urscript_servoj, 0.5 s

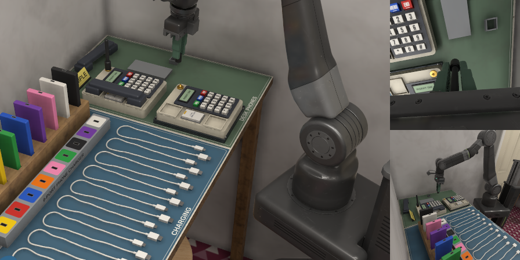R joints -5 32 82 1 61 -11, 577 -14 103, 7 2 -100, 28 -96 0, 17. Torso joints 373. Base. Camera -466 1027 1013, 53 -57 -63, -71 -70 3
servoj([-0.0958, 0.5651, 1.4314, 0.0111, 1.0687, -0.1882])
rq_move(216)
set_torso([0.373])
set_base([0.000, 0.000, 0.0000])

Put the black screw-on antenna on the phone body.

servoj([-0.1853, 0.4997, 1.5912, 0.0488, 0.9941, -0.7344])
rq_move(228)
set_base([0.000, 0.000, 0.0001])
